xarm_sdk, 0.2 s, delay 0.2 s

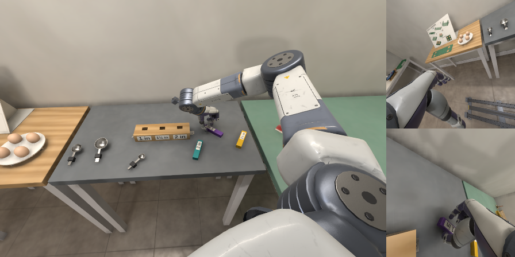R 534 -461 25, -25 -7 -97, 26 -97 0, 22, tips 15 21 124, 15 73 125, 6 43 74, -10 40 66, -22 39 60. L 342 516 256, 0 0 -100, -100 0 0, 96, tips 15 12 123, 21 -106 124, 4 -106 125, -13 -107 122, -28 -104 102. Base. Head -37 45. Camera 115 -49 588, 56 -43 -71, -60 -80 0
right.set_servo_cartesian([533.6, -460.9, 24.9, 179.9, 14.9, 15.0])
right.set_gripper_position(197)
right.move_thumb(15.3, 20.7, 124.3)
right.move_index(14.8, 72.7, 125.2)
right.move_middle(6.3, 43.3, 74.3)
right.move_ring(-10.2, 39.8, 66.0)
right.move_little(-21.7, 38.6, 59.8)
left.set_servo_cartesian([341.9, 516.0, 256.1, 180.0, 0.0, -90.0])
left.set_gripper_position(850)
left.move_thumb(15.0, 12.0, 123.1)
left.move_index(21.1, -105.7, 124.2)
left.move_middle(4.0, -106.2, 125.3)
left.move_ring(-12.6, -106.9, 121.5)
left.move_little(-28.1, -104.4, 102.2)
base.move(0.0, 0.0, 0.0)
head.move(-37.2, 44.9)

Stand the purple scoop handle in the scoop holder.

right.set_servo_cartesian([532.9, -461.3, 16.8, 180.3, 15.2, 15.0])
right.set_gripper_position(123)
right.move_thumb(15.3, 25.6, 124.3)
right.move_index(14.9, 66.0, 125.2)
right.move_middle(6.3, 43.5, 74.6)
right.move_ring(-10.3, 40.0, 65.5)
right.move_little(-21.5, 38.6, 59.9)
left.set_servo_cartesian([341.6, 516.2, 256.1, 180.0, 0.0, -90.0])
base.move(-0.1, -0.2, 0.0)
